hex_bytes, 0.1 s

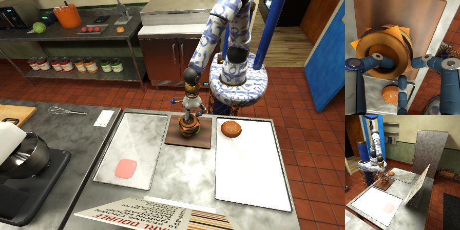R 33 662 553, -3 100 -4, 49 5 87, 35, tips 0 -26 132, 22 13 133, -22 13 132. Base. Camera 755, -8 75 65, 99 10 0

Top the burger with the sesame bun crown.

8007FD7C7800800800BF18007EC7FF80C8068017F38097FB800800800
